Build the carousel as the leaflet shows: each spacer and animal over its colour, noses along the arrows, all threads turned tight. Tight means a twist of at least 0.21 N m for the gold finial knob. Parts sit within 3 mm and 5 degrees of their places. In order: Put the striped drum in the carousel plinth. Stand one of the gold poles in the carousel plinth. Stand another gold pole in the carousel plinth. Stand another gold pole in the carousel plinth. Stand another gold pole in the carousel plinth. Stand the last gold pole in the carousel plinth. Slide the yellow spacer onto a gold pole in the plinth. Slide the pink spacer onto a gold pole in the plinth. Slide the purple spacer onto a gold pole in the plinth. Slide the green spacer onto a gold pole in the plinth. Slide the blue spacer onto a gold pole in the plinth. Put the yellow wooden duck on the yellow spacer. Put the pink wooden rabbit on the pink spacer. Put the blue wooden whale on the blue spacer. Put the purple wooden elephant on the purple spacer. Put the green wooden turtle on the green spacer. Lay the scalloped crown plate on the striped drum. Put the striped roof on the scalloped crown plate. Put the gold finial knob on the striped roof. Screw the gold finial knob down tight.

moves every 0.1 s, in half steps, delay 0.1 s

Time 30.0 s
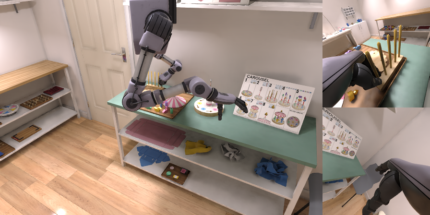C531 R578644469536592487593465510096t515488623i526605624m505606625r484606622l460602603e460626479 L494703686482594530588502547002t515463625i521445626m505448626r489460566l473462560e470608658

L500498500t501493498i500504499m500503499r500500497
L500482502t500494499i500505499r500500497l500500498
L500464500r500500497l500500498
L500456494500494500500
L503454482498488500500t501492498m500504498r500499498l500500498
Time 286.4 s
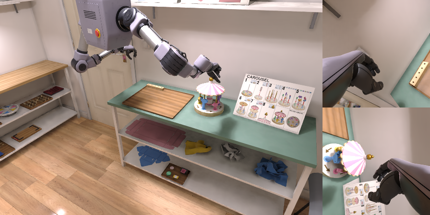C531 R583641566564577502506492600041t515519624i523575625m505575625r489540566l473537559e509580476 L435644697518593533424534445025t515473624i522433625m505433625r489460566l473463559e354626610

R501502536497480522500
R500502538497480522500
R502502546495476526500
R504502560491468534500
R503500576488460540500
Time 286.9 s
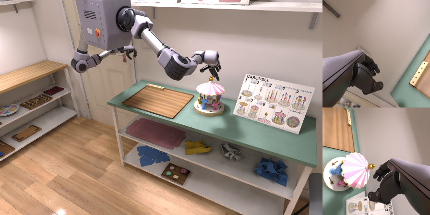C531 R583643577545589510487496599041t515519624i523575625m505575625r489540566l473537559e513589485 L435645696518593534424534445025t515473624i522433625m505433625r489460566l473463559e354626610

R501500580486460541500
R501504576482462539500
R503506572481464535500
R503506564481470529500
R502508546483478521500
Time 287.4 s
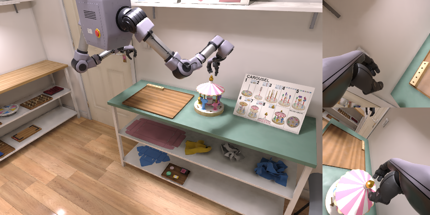C531 R582644598509599507453498588041t515519624i523575625m505575625r489540566l473537559e524610530 L435644697517592534424535445025t515473624i522433625m505433625r489460566l473463559e355626610

R499510528487486514500
hold
R500504500
R500502498498500500500
hold
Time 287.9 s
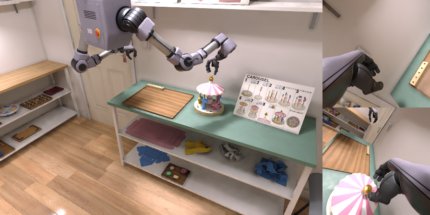C531 R582645602500600500445500584041t515519624i523575625m505575625r489540566l473537559e527607548 L435645696518593533424534445025t515473624i522433625m505433625r489460566l473463559e354626610

R500500500
R500504500500496500500
R500512500500486500500
R500518500500478500500
R502520502500474500500
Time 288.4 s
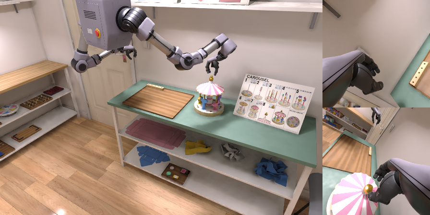C531 R582647602500600500439500580041t515519624i523575625m505575625r489540566l473537559e528606550 L435644697518593533424534445025t515473624i522433625m505433625r489460566l473463559e354626610

R502520500498474500500
R500518502498478500500
R500516500500482500500
R500516500500482500500
R500516500500484498500
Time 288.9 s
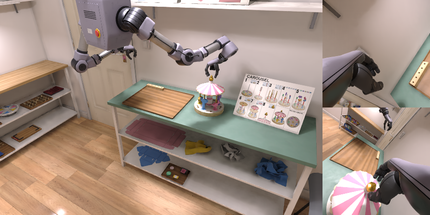C531 R582652603500600500424500565041t515519624i523575625m505575625r489540566l473537559e530603558 L435644697518593533424534445025t515473624i522433625m505433625r489460566l473463559e354626610

R500514500500484498500
R500514500498484500500
R502514502498484500500
R500512500500488500500
R500506498500494500500
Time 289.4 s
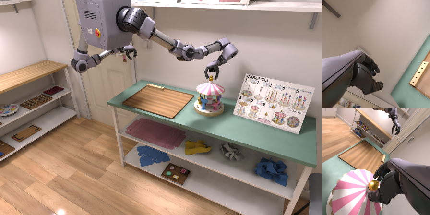C531 R582656603500600500415500553041t515519624i523575625m505575625r489540566l473537559e531598565 L435644697518593534424535445025t515473624i522433625m505433625r489460566l473463559e354626610

hold
hold
Rt500504500i500496500m500497500
Rt500507500i499493500m500493500
Rt500510500i499490500m500490500
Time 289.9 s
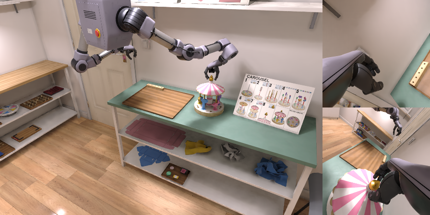C531 R582656603500600500414500552035t515522624i523571625m505572625r489540566l473537559e531597566 L435644697518593533424534445025t515473624i522433625m505433625r489460566l473463559e354626610

Rt500504500i500498500m500495500
Rt500505499i500497499m500498499
Rt501510497i500495498m500496498r500500497l500500498
Rt501517495i499490498m500492497l500500497
Rr500500497
